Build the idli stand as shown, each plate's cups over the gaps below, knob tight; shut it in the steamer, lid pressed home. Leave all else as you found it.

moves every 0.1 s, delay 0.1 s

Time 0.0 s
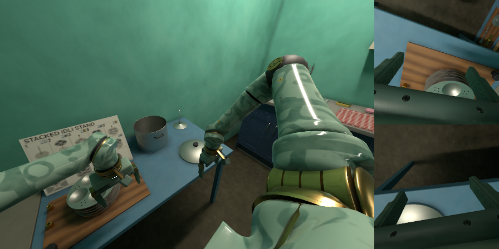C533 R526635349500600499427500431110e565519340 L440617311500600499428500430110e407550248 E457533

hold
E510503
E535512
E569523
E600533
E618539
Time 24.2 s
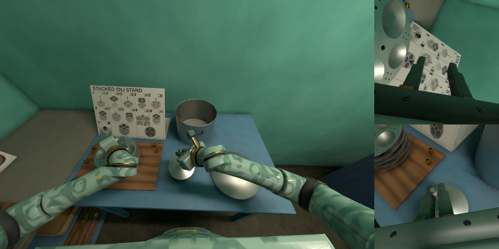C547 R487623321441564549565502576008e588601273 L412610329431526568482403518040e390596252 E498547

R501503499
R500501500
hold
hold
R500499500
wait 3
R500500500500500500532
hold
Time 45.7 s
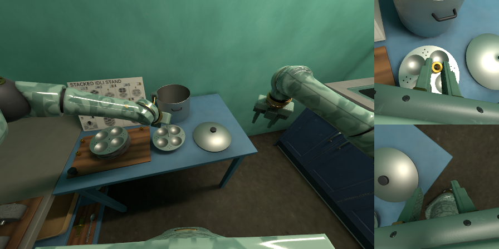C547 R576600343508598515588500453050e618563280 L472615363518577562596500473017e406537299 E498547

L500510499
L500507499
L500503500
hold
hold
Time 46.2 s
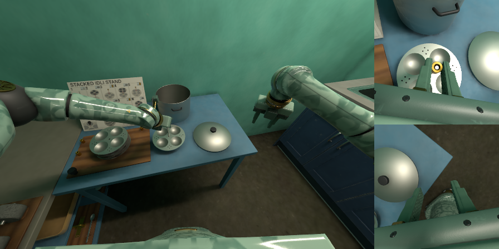C547 R576600343508598515588500453050e618563280 L472619363518577562596500473017e407541299 E498547

hold
L499508499
L499519499
L500530500
L500536500
L500538499
L500536499
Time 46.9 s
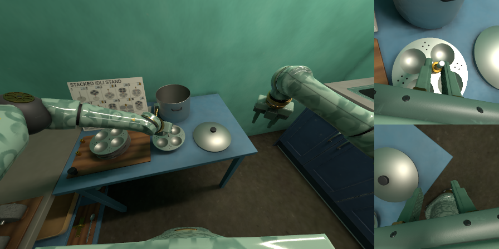C547 R576600343508598515588500453050e617563280 L472631363518577562596500473017e409549299 E498547

L500527500
L500517499
L500509499
L500504500500500500515
hold
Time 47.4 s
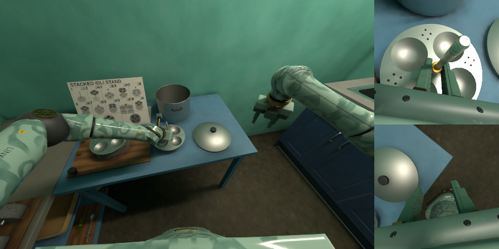C547 R576600343508598515588500453050e618563280 L472644363518577562596500473017e412559299 E498547

hold
L500499499
hold
hold
L497495491
L494490482500500500482
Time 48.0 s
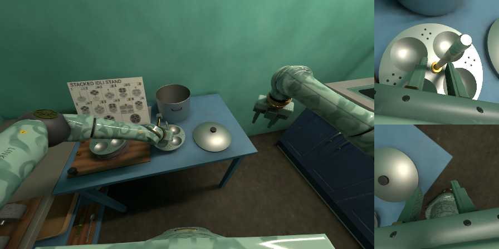C547 R576600343508598515588500453050e617563280 L472644363518577562596500473032e412559299 E498547

L489486471502497498500
L485484464504494495500
L480486464508488489500
L477491468512482484500
L475494471514479481500e469533463
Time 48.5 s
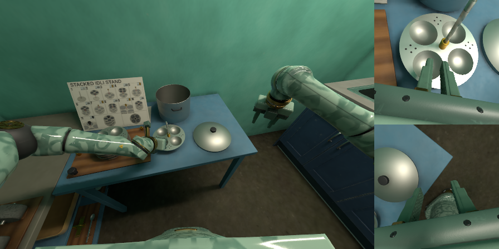C547 R576600343508598515588500453050e617563280 L464637346517569570598491485014e397561291 E498547

L474493472515478481500e475532463
L474493473515477480500e481531462
L473494474515477480500e486530463
L472494476515477480500e491527465
L471495479515477481500e494525468
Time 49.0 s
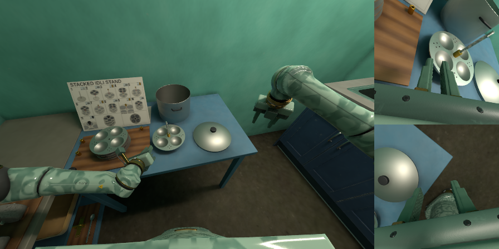C547 R576600343508598515588500453050e618563280 L450634332504544590589457517014e385577271 E498547

L470495483516477481500
L469495486516477480500
L469495490515477480500
L469496493515477481500
L470497498514477481500
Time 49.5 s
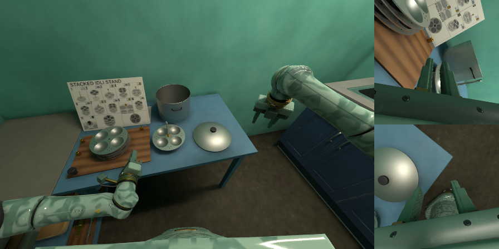C547 R576600343508598515588500453050e618563280 L435631324477522595555423531014e384588256 E498547

L470496501514477481500
L469497502515477481500e511516488
L470497503515478481500
L471498504514478482500
L473498504513479483500
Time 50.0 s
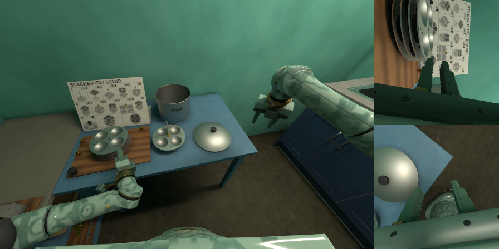C547 R576600343508598515588500453050e618563280 L418629325445511583513403521014e389597248 E498547

L479499502510484486500
L486499501507490490500
L493499501503495495500
hold
L500500500
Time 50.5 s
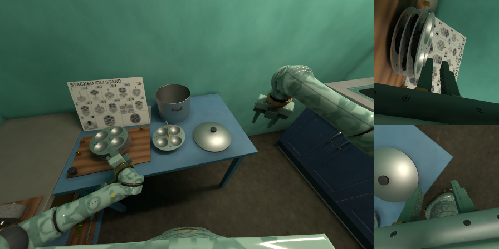C547 R576600343508598515588500453050e618563280 L410629326430512571491401508014e393602245 E498547

hold
hold
hold
L499507500502500502500
L498515502504500505500
L497521504506500506500
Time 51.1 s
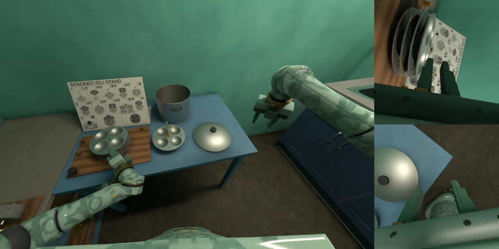C547 R576600343508598515588500453050e618563280 L410631327430510571493400507014e394602245 E498547

L495521506506500506500e511505508
L491514508
L488505511501500501500
L488502512
L490500510
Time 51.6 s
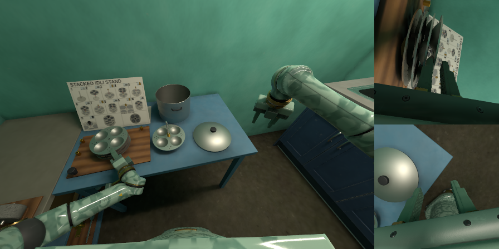C547 R576600343508598515588500453050e618563280 L405638331430500571500400500014e398604248 E498547

L494500506
hold
L499499500
L500499500500500500486
hold
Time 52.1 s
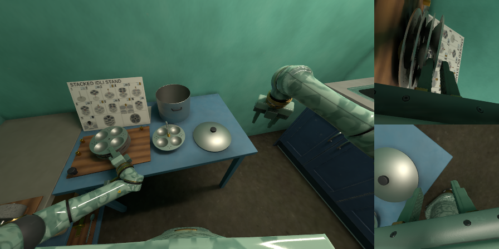C547 R576600343508598515588500453050e618563280 L403638333430500571500400500009e397603250 E498547

hold
hold
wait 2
L499489499
L500478500
L506469501501504500500
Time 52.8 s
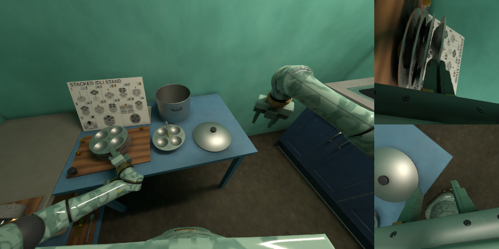C547 R576600343508598515588500453050e618563280 L403637333430500571500400500003e396602250 E498547

L513467503501510500500e481484502
L519471505501515501500
L525478506501519501500
L529481507501522501500
L531481507501523500500
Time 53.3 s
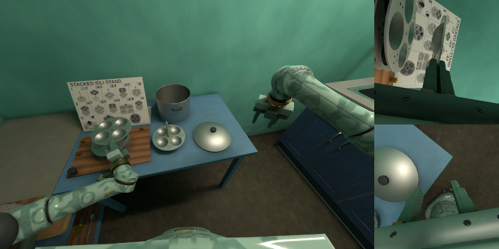C547 R576600343508598515588500453050e618563280 L411623336446500584500400500003e387595250 E498547

L531482506501523500500
L531482506501523500500
L534483506500523501500e487477510
L538485506500523501500e491480512
L546489507501522500500e500490515
